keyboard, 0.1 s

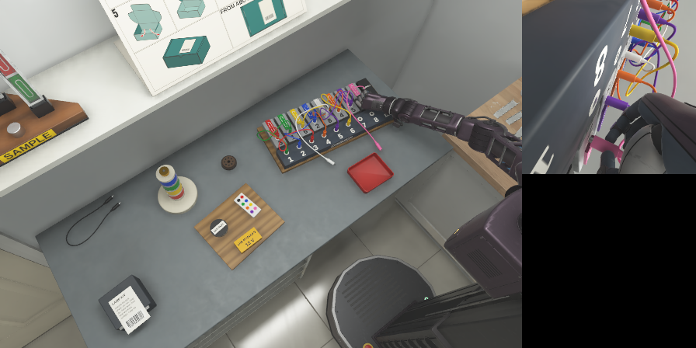R 363 1195 883, -21 42 88, -98 -7 -20, 2, tips 12 29 90, 15 50 93, 5 38 53, -8 36 47, -19 36 43. Base. Camera 1261, -2 91 42, 100 2 0

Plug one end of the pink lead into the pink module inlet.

> z7 thumb 0 -4 0 index -1 4 0 middle 0 0 3 ring 0 0 2 little 0 -1 1
